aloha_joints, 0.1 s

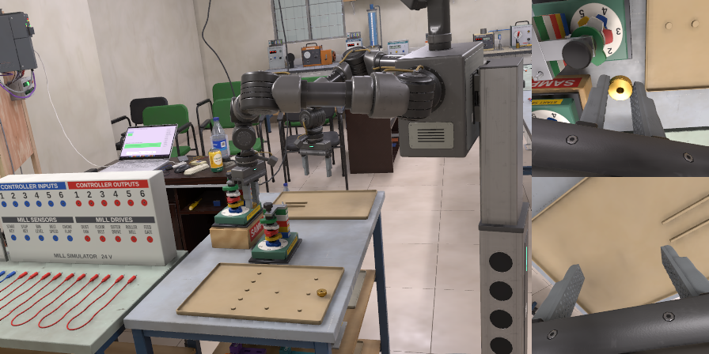R joints 96 23 -115 91 -67 5 76, 551 -200 151, 0 0 -100, 99 -14 0, 86. L joints 100 29 -115 89 -70 9 141, 573 259 195, 1 -1 -100, 15 99 0, 25. Torso joints 817. Base. Camera -292 1690 746, 47 -84 -27, -88 -46 -12
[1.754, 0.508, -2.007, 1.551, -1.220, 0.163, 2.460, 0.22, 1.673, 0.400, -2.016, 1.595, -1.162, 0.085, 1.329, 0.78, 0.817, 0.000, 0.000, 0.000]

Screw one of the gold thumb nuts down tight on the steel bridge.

[1.786, 0.441, -1.957, 1.608, -1.263, 0.180, 2.507, 0.08, 1.673, 0.401, -2.016, 1.594, -1.161, 0.085, 1.329, 0.78, 0.817, 0.000, 0.000, 0.000]
